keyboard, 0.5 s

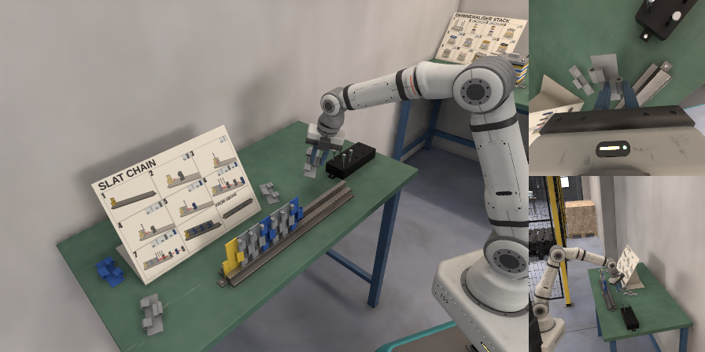R 133 651 983, -20 97 15, 96 22 -16, 22. Base. Camera 782, -4 58 81, 100 6 0

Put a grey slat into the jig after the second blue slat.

> d6 r10 s73 i26 q15 j3 x22
